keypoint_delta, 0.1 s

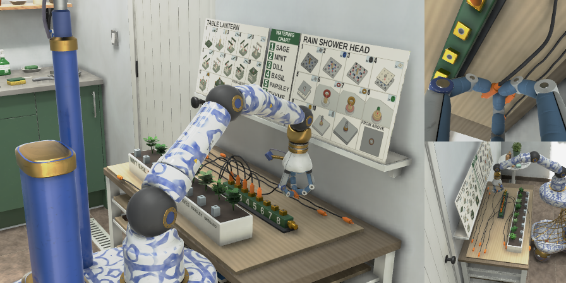R 253 692 1578, -1 100 5, 82 -2 57, 8, tips 0 -15 132, 9 8 130, -4 9 130. Base. Camera 1623, 0 31 95, 100 0 0

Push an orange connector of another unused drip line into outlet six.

R496477493480495533465496525t500517489i484488484m512487485
